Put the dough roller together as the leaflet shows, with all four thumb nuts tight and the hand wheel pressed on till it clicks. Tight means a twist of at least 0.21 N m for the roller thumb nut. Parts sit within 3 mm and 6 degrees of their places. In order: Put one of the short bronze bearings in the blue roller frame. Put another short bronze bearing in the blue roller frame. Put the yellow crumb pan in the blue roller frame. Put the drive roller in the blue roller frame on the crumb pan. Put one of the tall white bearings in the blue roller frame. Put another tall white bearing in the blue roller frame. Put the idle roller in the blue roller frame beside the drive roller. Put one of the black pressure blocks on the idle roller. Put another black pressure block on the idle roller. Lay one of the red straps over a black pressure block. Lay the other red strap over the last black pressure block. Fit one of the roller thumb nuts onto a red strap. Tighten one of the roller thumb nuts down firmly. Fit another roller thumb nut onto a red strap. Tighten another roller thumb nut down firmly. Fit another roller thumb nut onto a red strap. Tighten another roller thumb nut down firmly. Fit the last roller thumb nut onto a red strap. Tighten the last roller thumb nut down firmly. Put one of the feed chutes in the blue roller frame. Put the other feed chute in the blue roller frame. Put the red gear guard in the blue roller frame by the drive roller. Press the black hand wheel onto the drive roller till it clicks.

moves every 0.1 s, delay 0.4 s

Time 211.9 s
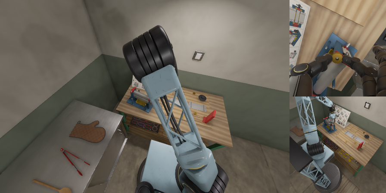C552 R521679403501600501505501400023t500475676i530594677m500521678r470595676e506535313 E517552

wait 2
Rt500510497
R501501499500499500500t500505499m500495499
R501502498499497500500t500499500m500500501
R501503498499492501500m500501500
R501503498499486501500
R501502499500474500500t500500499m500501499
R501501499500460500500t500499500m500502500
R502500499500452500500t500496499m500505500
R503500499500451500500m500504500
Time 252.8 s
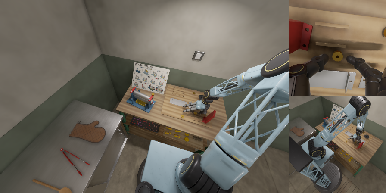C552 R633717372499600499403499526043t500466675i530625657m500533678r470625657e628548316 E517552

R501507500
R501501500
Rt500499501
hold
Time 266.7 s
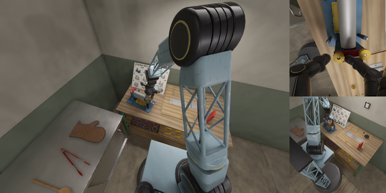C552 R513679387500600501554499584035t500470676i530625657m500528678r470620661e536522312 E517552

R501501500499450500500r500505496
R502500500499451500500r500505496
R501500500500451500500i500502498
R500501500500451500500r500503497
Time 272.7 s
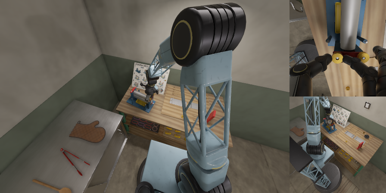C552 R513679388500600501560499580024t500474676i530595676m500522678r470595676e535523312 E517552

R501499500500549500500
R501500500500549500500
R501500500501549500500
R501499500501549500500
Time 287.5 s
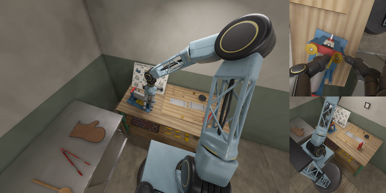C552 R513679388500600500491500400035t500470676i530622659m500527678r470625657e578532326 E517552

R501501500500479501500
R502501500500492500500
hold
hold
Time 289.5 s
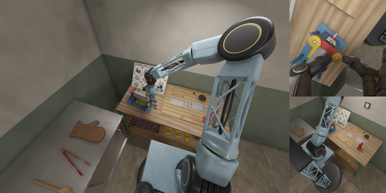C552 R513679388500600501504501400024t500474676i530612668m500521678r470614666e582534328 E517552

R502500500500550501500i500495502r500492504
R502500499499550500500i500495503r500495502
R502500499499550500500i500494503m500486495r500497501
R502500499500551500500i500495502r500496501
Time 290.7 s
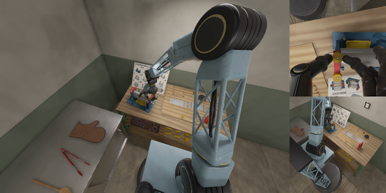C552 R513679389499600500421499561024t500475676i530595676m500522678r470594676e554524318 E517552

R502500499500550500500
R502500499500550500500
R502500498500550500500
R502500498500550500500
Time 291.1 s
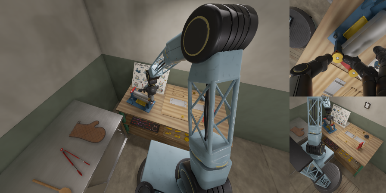C552 R513679389499600501485499599024t500475676i530595676m500522678r470594676e545523315 E517552

R502500499500551500500
R502500499500551500500
R502500499500550500500
R502500498500550500500
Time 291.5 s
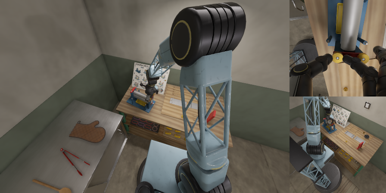C552 R513679388499600501549499587024t500475676i530595676m500522678r470594676e536522312 E517552

R501500499500550500500e463510494
R501500499500549500500
R501500499500543500500
R502500499500533500500
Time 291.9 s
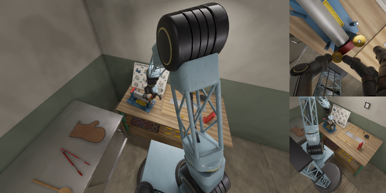C552 R513679388500600501598500520024t500474676i530596676m500521678r470594676e527523309 E517552

R502500501500518500500
hold
hold
Rt500509497i500499500m500489496
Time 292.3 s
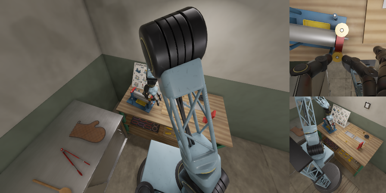C552 R513679387500600501589501454023t500474676i530596676m500520678r470594676e517525306 E517552

Rt500504499m500495498
R503501500500497500500t500499500i500501500m500499500
R503501500500491500500i500501500m500501500
R503501500500484499500t500499500
R502501501500473499500m500501500
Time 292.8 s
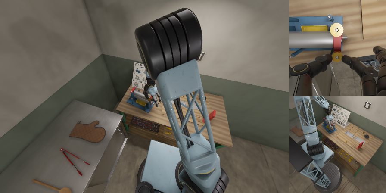C552 R513679388500600501584501445022t500474676i530595676m500520678r470594676e515526305 E517552

R502501500500462500500t500499500i500503498m500503500r500504498
R502501500500460501500t500496500m500505500
R502501500500465500500
R501502500500477500500t500498500i500505498r500505498
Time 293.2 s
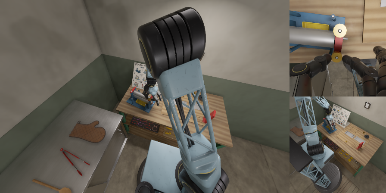C552 R513679388501600501592500460026t500472676i530596676m500522678r470594676e516525306 E517552

R501504500t500501500i500512493r500515492
R502506499i500515491m500501500r500518489
R502506499500500500500i500515490r500518488
Ri500512492r500513491
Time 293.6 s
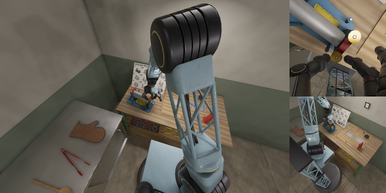C552 R513679388500600501599499514034t500469676i530599674m500526678r470598674e523524308 E517552

R501501500i500509493
Ri500507494r500504497
Rt500501500i500505496r500502498
R501501500500501501500t500505500m500496500
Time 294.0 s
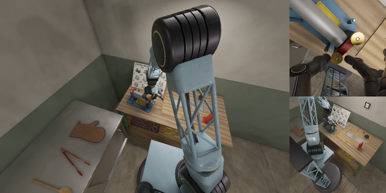C552 R513681388500600501598499518034t500470676i530615664m500527678r470618662e524524309 E517552

R501501500500502501500t500506500m500495500
R501501500500503500500t500506500
R501501500500503500500t500500499m500495500
R502501500500503500500m500495500
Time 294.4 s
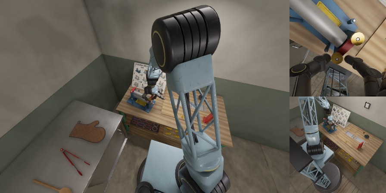C552 R513681388500600501598500517033t500471676i530625657m500527678r470623658e524524309 E517552

R502501500500504500500t500507498i500499501m500493498r500502498
R501501500500507500500t500517494i500496503m500482492r500499501
R501501500500509500500t500526490i500492506m500471485r500495504
R501500500500512500500t500526490i500493506m500467484r500492506
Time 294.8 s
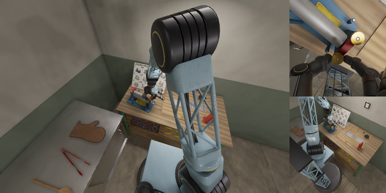C552 R513681388500600501599500513025t500474676i530625657m500522678r470622660e524524309 E517552

R502500500500515501500i500492506r500492506
R502500500500517501500t500524490i500492506r500492506
R502500500500518500500i500492506r500492505
R502500500500518500500i500492505r500493504
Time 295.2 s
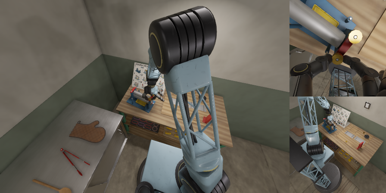C552 R513681388500600501600500502021t500476675i530619662m500520677r470618663e522525309 E517552

R502500500500518500500i500492505r500495503
R502500500500516500500r500494503
R502500500500511500500i500494503r500494503
R502500500500508500500
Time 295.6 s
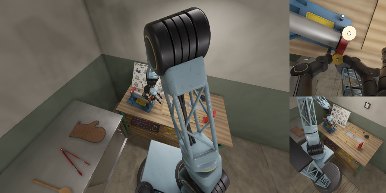C552 R513681388500600501598500478021t500476675i530610668m500520677r470608670e520525308 E517552

R501501499500500500500i500496502m500467484r500495502
Ri500496502r500495502
hold
hold
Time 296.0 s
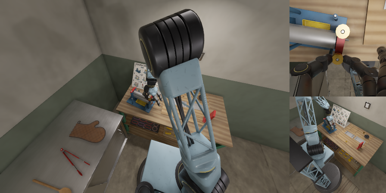C552 R513681388500600501592500460021t500476676i530602673m500521677r470601674e517526308 E517552

Ri500497501r500498501
Rt500520492i500498501m500471487
R502500499t500509497i500500499m500487495r500499500
Rt500499500i500502499m500500501r500501499
R502499499m500501500
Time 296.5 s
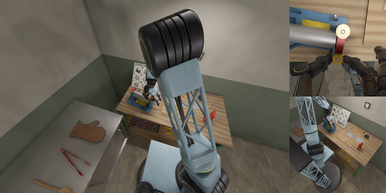C552 R513681388500600501592500462021t500476676i530596676m500521677r470595676e517526307 E517552

hold
R501494500500500500500t500500499m500500499
R502488501500499500500t500499499m500502499
R513481504500490501500t500495500i500506497m500506500r500507497
R527479509500478501500t500492500i500515491m500510500r500514493
R537487513500469500500i500516490r500521488
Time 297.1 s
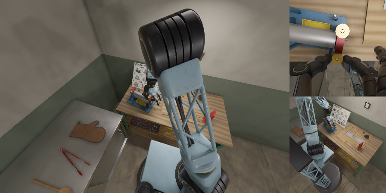C552 R513681388500600501592500461026t500473676i530598675m500523678r470595675e517526307 E517552

R537497514500463500500i500516489r500519487
R537504514500461500500i500512491r500514490
R541507515500462500500i500509493r500508493
R545509516500464501500i500506495
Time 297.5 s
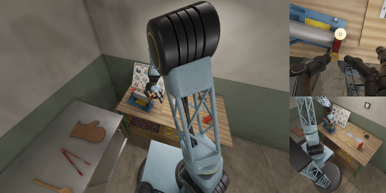C552 R518673390500600501597500477035t500470676i530604672m500528678r470602672e523522305 E517552

R546512517500465501500r500502498
R547514517500465500500
R549514517500465500500i500501499
R551514518500465500500
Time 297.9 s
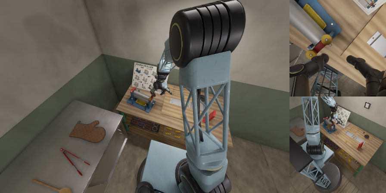C552 R534673396500600501595500532044t500466676i530621660m500533678r470622659e536522312 E517552

R553514520501464501500
R553515519501463501500
R554515519501463500500
R555516520501462500500
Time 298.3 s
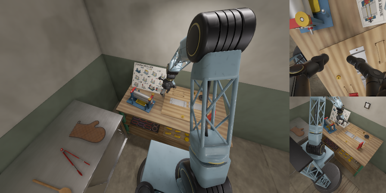C552 R554679403499600500565501576044t500465676i530624657m500533678r470624657e552527321 E517552

R556516521501461500500
R557517521501461500500
R557516520501461500500
R556516520501460500500
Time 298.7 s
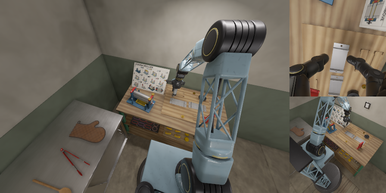C552 R576685412499600500515500599044t500465676i530624657m500533678r470624657e570534330 E517552

R557516521501460500500
R556517521501461500500
R554517520501461500500
R552516519501460500500
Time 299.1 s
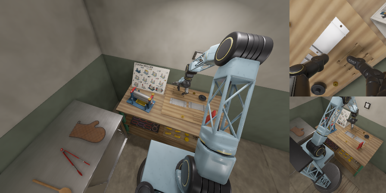C552 R600691420499600499457500590044t500465676i530624657m500533678r470624657e591544335 E517552

R548515517501460500500
R542515515501460500500
R539515515502464500500e522532504
R540517515502472499500e518534506
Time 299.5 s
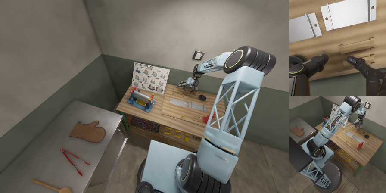C552 R624698429499600499414500550044t500465676i530624657m500533678r470624657e611559338 E517552

R535519512501481499500e510530508
R522519508501488500500
R509515504501494500500
R504510501
